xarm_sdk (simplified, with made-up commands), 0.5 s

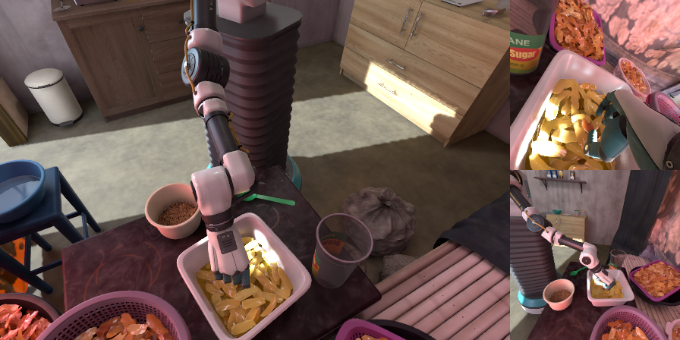R 489 -635 60, 0 0 -100, 86 -51 0, 16, tips 17 25 106, 17 69 108, 6 44 74, -10 40 66, -22 39 60. Camera 696 -821 701, -43 52 -73, 78 63 -1
arm.set_servo_cartesian([489.0, -635.1, 60.5, -179.9, -0.1, 59.6])
arm.set_gripper_position(145)
arm.move_thumb(17.0, 24.8, 106.4)
arm.move_index(17.2, 68.8, 107.7)
arm.move_middle(6.5, 43.6, 74.2)
arm.move_ring(-9.7, 40.1, 66.2)
arm.move_little(-21.7, 39.2, 59.9)

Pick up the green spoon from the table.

arm.set_servo_cartesian([488.7, -625.1, 109.0, -180.2, 0.1, 64.1])
arm.set_gripper_position(150)
arm.move_thumb(17.0, 24.3, 107.0)
arm.move_index(17.3, 69.7, 107.0)
arm.move_middle(6.5, 43.7, 74.3)
arm.move_ring(-9.8, 40.3, 65.6)
arm.move_little(-21.2, 39.0, 59.3)
